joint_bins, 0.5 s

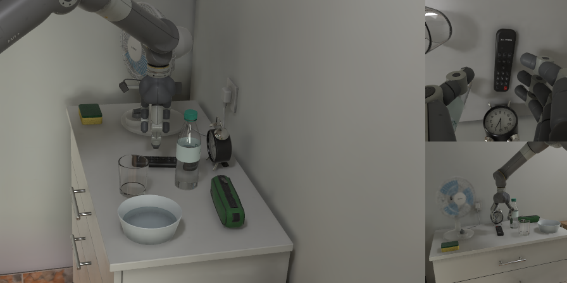R joints 61 56 7 68 -24 65 -60, 432 -585 112, 1 -1 -100, 98 -19 1, 70, tips 0 -48 176, 30 45 178, 0 46 178, -30 46 178. Torso joints 828. Camera -1303 -167 967, 85 -29 -44, -29 -96 7

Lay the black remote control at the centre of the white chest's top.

132 85 130 185 135 112 135 119 128 128 128 128 128 128 128 128 128 128 128 128 128
